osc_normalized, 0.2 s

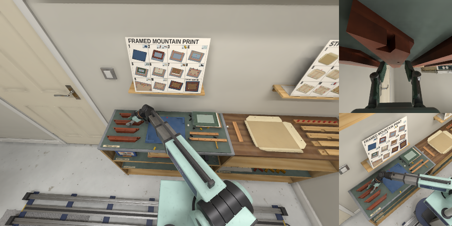R 595 529 34, 0 77 -64, -100 0 0, 47. Base. Head 2 50. Camera 32 173 829, 64 3 -77, 4 -100 0

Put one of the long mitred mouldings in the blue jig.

[0.000, 0.000, 0.000, 0.000, 0.000, 0.000, 0.85, 0.000, 0.000, 0.000, 0.000, 0.000]
